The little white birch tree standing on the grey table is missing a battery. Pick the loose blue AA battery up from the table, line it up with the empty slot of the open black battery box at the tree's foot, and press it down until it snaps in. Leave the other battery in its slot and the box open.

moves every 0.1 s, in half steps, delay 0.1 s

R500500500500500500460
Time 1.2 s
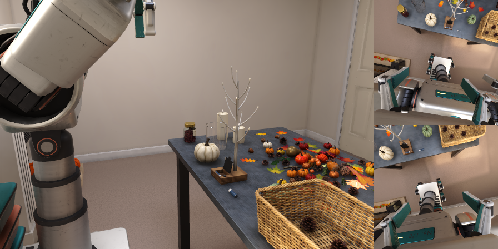C516 R472491440500600500531500405144e489455363 L450466510500600500531500405144e409441573

R505510503500500500460
R513524510500500500460
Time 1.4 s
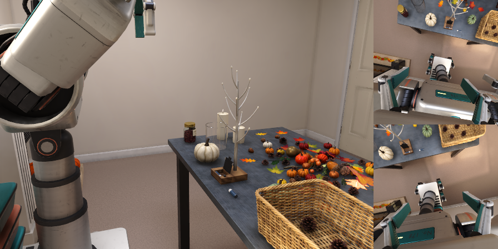C516 R472491440500600500531500405143e490455363 L450466510500600500531500405144e409441573

R527548517502500499460
R540572527500500497460
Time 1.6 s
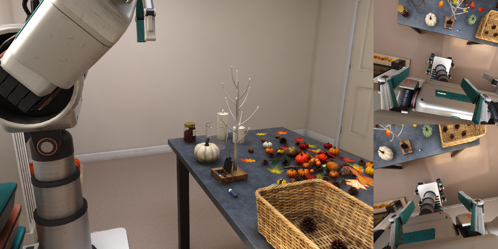C516 R474494441500600500531500405102e491457363 L450466510500600500531500405144e409441573

R552592532500500497468
R560608538500500497500
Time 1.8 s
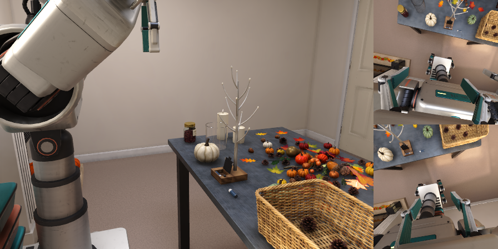C516 R477500443501600500531500405070e494460365 L450466510500600500531500405144e409441573

R567616543502500496500
R568622545503500495500
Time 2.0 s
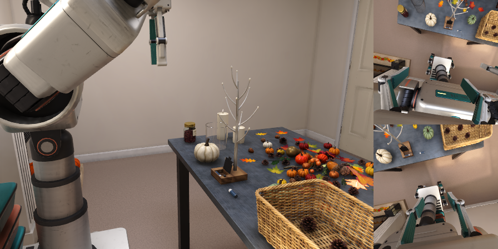C516 R483509447502600500531499405070e498465366 L450466510500600500531500405144e409441573

R571622545503500495500
R572622547504500492500
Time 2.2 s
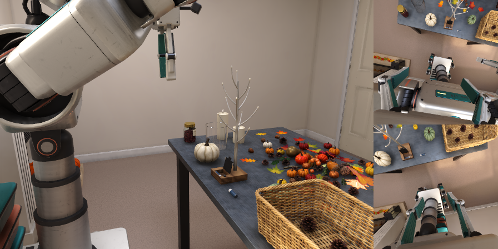C516 R487517449503600500531500405070e499467367 L450466510500600500531500405144e409441573

R574622548
R575620550504500492500
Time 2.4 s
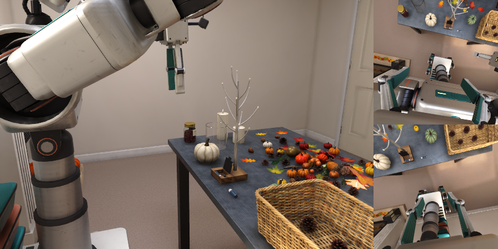C516 R494529454505600501531500405070e504475371 L450466510500600500531500405144e409441573

R576620548504500492500
R578618550504500492500
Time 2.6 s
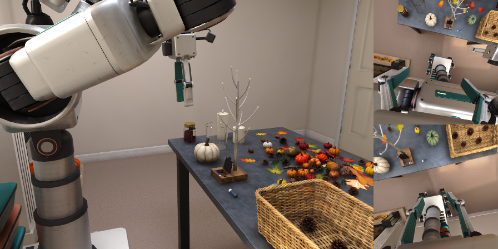C516 R500538458506600502531500405070e506480373 L450466510500600500531500405144e409441573

R578618550504500492500
R579616552504500492500
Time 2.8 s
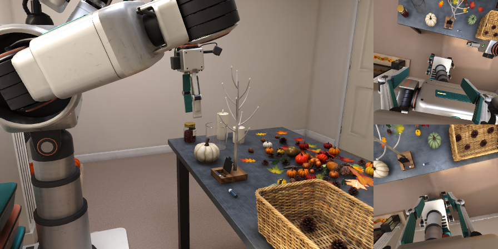C516 R506548462508600502531500405070e509485376 L450466510500600500531500405144e409441573

R579616552504500492500e523576541
R580616550504500492500e520576543
